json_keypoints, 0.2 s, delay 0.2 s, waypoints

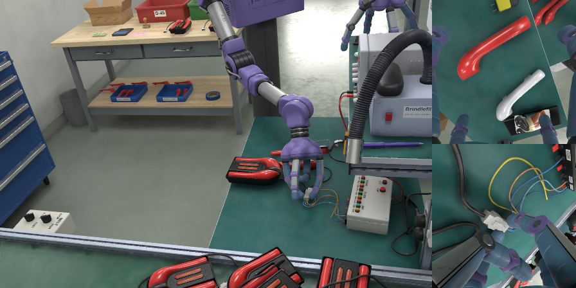R 817 -327 23, 53 -28 -80, 50 -66 56, 56, tips 0 34 124, 20 0 183, 0 110 179, -13 0 179. L 738 14 423, 0 0 -100, -36 -93 0, 195, tips 0 110 179, 110 0 179, 0 -110 179, -110 0 179. Camera 1725 -931 926, -80 29 -53, 41 90 -13
{"right": {"points": [753.1, -293.5, 119.1, 798.3, -301.9, 2.0, 835.9, -351.9, 44.6], "thumb": [0.0, 34.5, 123.7], "index": [19.9, -0.1, 182.7], "middle": [0.1, 109.8, 178.6], "ring": [-13.0, 0.5, 179.2]}, "left": {"points": [738.1, 14.0, 543.2, 699.3, -86.3, 423.1, 776.9, 114.6, 423.2], "thumb": [0.0, 109.8, 178.8], "index": [109.9, 0.0, 178.8], "middle": [0.0, -109.9, 178.8], "ring": [-109.9, 0.0, 178.8]}}

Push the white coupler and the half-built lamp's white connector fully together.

{"right": {"points": [753.8, -292.6, 119.7, 798.6, -301.2, 2.5, 836.1, -351.1, 44.7], "thumb": [0.0, 34.4, 123.8], "index": [14.9, 0.0, 180.7], "middle": [0.1, 109.5, 179.3], "ring": [-8.5, 0.1, 177.0]}, "left": {"points": [738.0, 14.1, 543.3, 699.2, -86.3, 423.3, 776.7, 114.6, 423.3]}}
